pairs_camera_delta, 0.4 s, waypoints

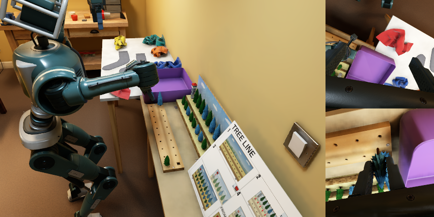R -59 -64 1217, 40 65 64, -25 -59 76, 23. L -301 -396 1022, -3 80 60, -43 -56 71, 110. Base. Camera 758, 3 -80 -61

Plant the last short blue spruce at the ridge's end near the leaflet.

R: position x=+84 y=+50 z=-121 rotation rx=-0.7 ry=+14.9 rz=+11.7 grip=-3 | L: position x=+0 y=+0 z=+0 | base forward=+0 left=+0 turn_left=+0.0
